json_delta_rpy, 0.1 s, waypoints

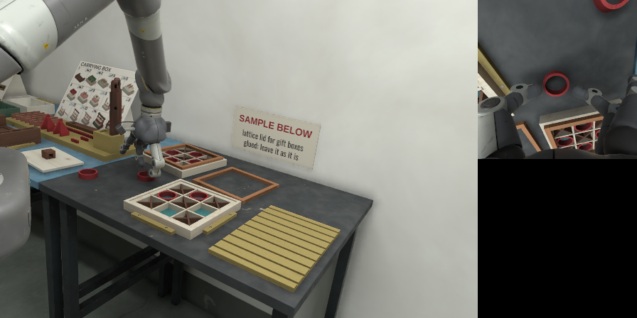R 478 434 31, -1 9 -100, -13 99 9, 54, tips 0 -39 162, 30 124 157, 0 38 165, -30 124 157. Camera 175 -613 447, 49 81 -31, 87 -48 11

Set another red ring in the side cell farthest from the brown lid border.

{"arm": {"position": {"x": -1.0, "y": 3.6, "z": -5.2}, "rotation": {"roll": 0.0, "pitch": 0.0, "yaw": 2.0}, "thumb": {"thumb_x": 0.0, "thumb_y": -0.5, "thumb_z": -0.5}, "index": {"index_x": 0.0, "index_y": 0.3, "index_z": -0.3}, "middle": {"middle_x": 0.0, "middle_y": -0.1, "middle_z": 0.1}, "ring": {"ring_x": 0.0, "ring_y": -0.1, "ring_z": 0.1}}}
